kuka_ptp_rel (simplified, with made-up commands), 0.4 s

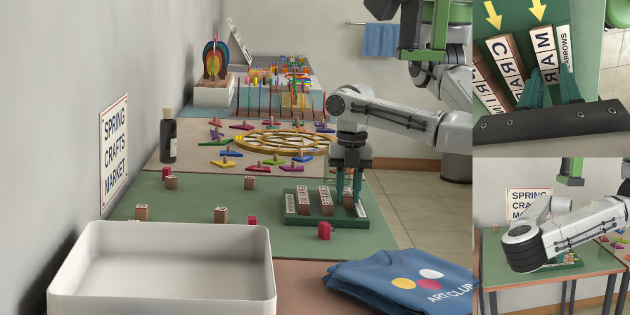R joints -104 75 95 136 -75 -97 -120, 544 163 37, 0 0 -100, -100 2 0, 27. Torso joints 326. Base. Camera 769 1767 508, 2 -97 -24, -100 -3 3

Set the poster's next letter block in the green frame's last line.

PTP_REL {A1 0.16, A2 0.32, A3 -0.74, A4 0.16, A5 -0.76, A6 -0.31, A7 -0.22}
GRIP(34.6)
